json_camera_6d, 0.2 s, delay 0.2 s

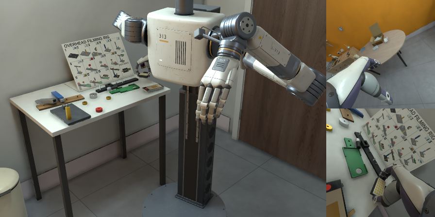R -122 -214 2184, 2 87 49, -95 -14 28, 51, tips 15 12 124, 24 78 125, 6 78 125, -10 42 57, -22 41 51. L 125 1 913, 0 90 45, 54 -38 76, 96, tips 15 12 123, 21 -106 124, 4 -106 125, -13 -107 122, -28 -104 102. Base. Camera 841, 0 -90 -45
{"right": {"position": [-0.122, -0.214, 2.184], "rotation": [-0.310, 0.472, -0.825, -0.951, -0.136, 0.279], "gripper": 0.051, "thumb": [0.015, 0.012, 0.124], "index": [0.024, 0.078, 0.125], "middle": [0.006, 0.078, 0.125], "ring": [-0.010, 0.042, 0.057], "little": [-0.022, 0.041, 0.051]}, "left": {"position": [0.125, 0.001, 0.913], "rotation": [-0.845, -0.236, 0.480, 0.535, -0.378, 0.756], "gripper": 0.096, "thumb": [0.015, 0.012, 0.123], "index": [0.021, -0.106, 0.124], "middle": [0.004, -0.106, 0.125], "ring": [-0.013, -0.107, 0.122], "little": [-0.028, -0.104, 0.102]}, "base": [0.000, 0.000, 0.000]}

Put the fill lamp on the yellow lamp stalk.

{"right": {"position": [-0.122, -0.252, 2.165], "rotation": [-0.310, 0.472, -0.825, -0.951, -0.136, 0.280], "gripper": 0.036, "thumb": [0.017, 0.035, 0.121], "index": [0.023, 0.066, 0.123], "middle": [0.006, 0.066, 0.122], "ring": [-0.011, 0.042, 0.056], "little": [-0.021, 0.041, 0.051]}, "left": {"position": [0.125, 0.001, 0.912], "rotation": [-0.845, -0.236, 0.480, 0.535, -0.378, 0.755], "gripper": 0.096, "thumb": [0.015, 0.012, 0.123], "index": [0.021, -0.106, 0.124], "middle": [0.004, -0.106, 0.125], "ring": [-0.013, -0.107, 0.122], "little": [-0.028, -0.104, 0.102]}, "base": [0.000, 0.000, 0.000]}
